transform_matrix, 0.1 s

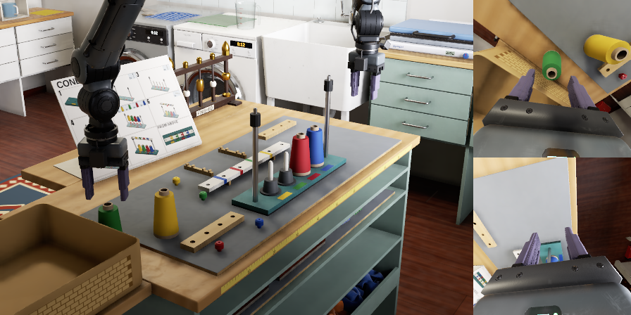R 182 -338 187, 0 0 -100, -100 0 0, 51. L 379 513 138, 0 0 -100, -87 -50 0, 66. Base. Camera -615 1397 742, 55 -75 -37, -81 -59 -1
right matrix: 0.000 -1.000 0.002 0.182 -1.000 0.000 0.001 -0.338 -0.001 -0.002 -1.000 0.187; gripper: 0.051
left matrix: 0.498 -0.867 0.003 0.379 -0.867 -0.498 -0.002 0.513 0.003 -0.002 -1.000 0.138; gripper: 0.066
base: 0.000 0.000 0.000

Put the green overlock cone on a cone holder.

right matrix: 0.000 -1.000 0.002 0.182 -1.000 0.000 0.001 -0.339 -0.001 -0.002 -1.000 0.187
left matrix: 0.498 -0.867 0.002 0.379 -0.867 -0.498 -0.002 0.512 0.003 -0.001 -1.000 0.117
